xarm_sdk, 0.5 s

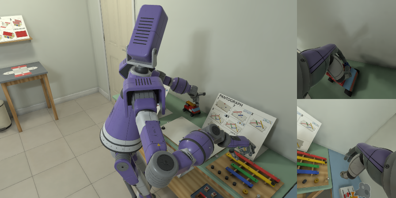R 457 -317 291, 40 -9 -91, 92 4 40, 42, tips 15 18 124, 24 75 125, 6 76 125, -10 40 66. L 524 491 73, 20 -2 -98, -31 -95 -4, 4, tips 19 -33 106, 18 -58 108, 6 -45 63, -10 -43 56. Base. Camera -37 -983 981, 9 87 -48, 99 -11 -1
right.set_servo_cartesian([457.2, -316.9, 290.7, 156.4, 5.8, 89.9])
right.set_gripper_position(374)
right.move_thumb(15.1, 18.0, 124.0)
right.move_index(23.9, 75.0, 125.4)
right.move_middle(6.2, 75.6, 124.9)
right.move_ring(-9.8, 40.3, 66.1)
left.set_servo_cartesian([524.4, 491.3, 72.7, -177.6, -11.3, -18.6])
left.set_gripper_position(33)
left.move_thumb(19.1, -32.7, 106.4)
left.move_index(18.3, -58.2, 107.7)
left.move_middle(6.5, -44.7, 63.3)
left.move_ring(-10.0, -43.1, 55.7)
base.move(0.0, 0.0, 0.0)

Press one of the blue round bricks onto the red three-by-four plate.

right.set_servo_cartesian([457.5, -316.7, 290.7, 156.4, 5.8, 89.9])
right.set_gripper_position(371)
right.move_thumb(14.6, 17.6, 124.0)
right.move_index(24.3, 74.8, 125.4)
right.move_ring(-9.7, 40.3, 66.2)
left.set_servo_cartesian([522.8, 490.7, 75.1, -177.7, -11.2, -19.0])
left.set_gripper_position(0)
left.move_thumb(18.0, -37.0, 104.4)
left.move_index(20.3, -50.3, 103.7)
left.move_middle(6.5, -44.7, 63.2)
left.move_ring(-10.0, -43.2, 55.8)
base.move(0.0, 0.2, 0.0)
